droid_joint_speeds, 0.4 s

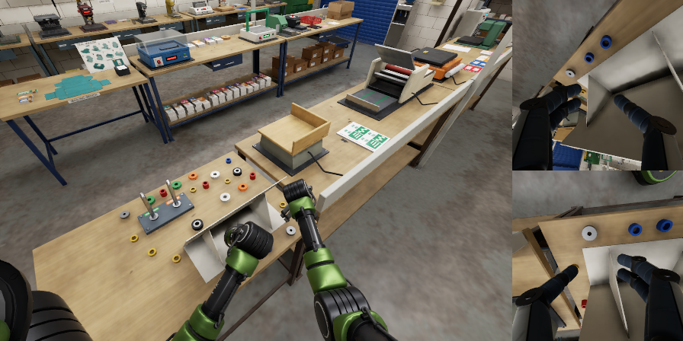R joints -20 30 70 -29 -71 -112, 696 -33 177, 12 18 -98, -77 64 3, 56, tips 0 -37 145, 12 36 147, -12 36 147. L joints -25 -2 118 -42 -102 -67, 520 115 229, 50 -12 -86, 0 99 -14, 47, tips 0 33 145, 12 -31 147, -12 -31 147. Torso joints 790. Base. Head 11 44. Camera 123 12 959, 70 13 -70, 18 -98 0

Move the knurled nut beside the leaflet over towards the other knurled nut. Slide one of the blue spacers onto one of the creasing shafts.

[0.00, -0.02, 0.04, 0.00, -0.01, 0.00, 0.55, 0.000, 0.000, 0.000, 0.000, 0.000, 0.000, 0.000, 0.000, 0.000, -0.01, -0.01, 0.02, -0.01, -0.01, 0.00, 0.62, 0.000, 0.000, 0.000, 0.000, 0.000, 0.000, 0.000, 0.000, 0.000, 0.000, 0.059, -0.031, 0.000, 0.00, 0.00]
